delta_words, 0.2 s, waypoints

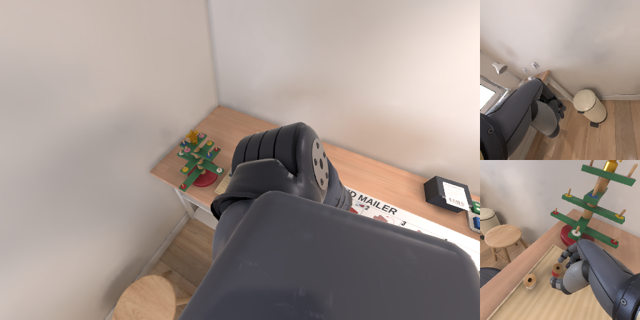R -4 716 432, -12 91 -40, -96 0 28, 21, tips 15 21 124, 15 72 125, 7 44 74, -10 40 66, -21 39 60. L -405 667 -369, -25 97 -4, 96 26 10, 0, tips 21 -44 80, 18 -48 125, 6 -43 74, -10 -40 66, -22 -39 60. Base. Head -71 52. Camera 786, 0 79 61, 100 0 0

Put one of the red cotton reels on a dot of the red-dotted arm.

R left 11 down 29 away 4 close 1t500500500i500500500m500500500r500500500l500500500 L tipaway 0t501499500i499501500m500500501r500500500l500500500 B500500500 E502500
